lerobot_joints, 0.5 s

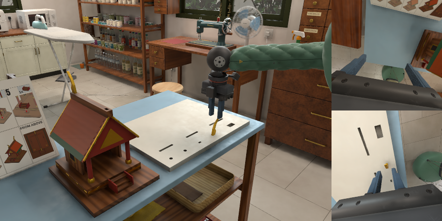R joints 123 70 -121 112 -80 86 -53, 680 -456 106, 0 0 -100, -100 -3 0, 28. L joints 113 54 -94 100 -74 102 -133, 756 324 278, 0 0 -100, 0 -100 0, 110. Torso joints 451. Camera 89 321 548, 68 -61 -41, -67 -74 -1
{"right_j1.pos": 123.1, "right_j2.pos": 70.1, "right_j3.pos": -120.6, "right_j4.pos": 112.2, "right_j5.pos": -80.0, "right_j6.pos": 86.5, "right_j7.pos": -52.9, "right_grip.pos": 26, "left_j1.pos": 113.0, "left_j2.pos": 53.9, "left_j3.pos": -93.6, "left_j4.pos": 100.0, "left_j5.pos": -74.2, "left_j6.pos": 102.2, "left_j7.pos": -132.6, "left_grip.pos": 100, "t1.pos": 451.0}

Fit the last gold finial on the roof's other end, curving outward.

{"right_j1.pos": 119.8, "right_j2.pos": 70.2, "right_j3.pos": -123.2, "right_j4.pos": 112.9, "right_j5.pos": -83.1, "right_j6.pos": 81.6, "right_j7.pos": -52.0, "right_grip.pos": 26, "left_j1.pos": 113.0, "left_j2.pos": 53.9, "left_j3.pos": -93.6, "left_j4.pos": 100.0, "left_j5.pos": -74.2, "left_j6.pos": 102.2, "left_j7.pos": -132.6, "left_grip.pos": 100, "t1.pos": 450.6}
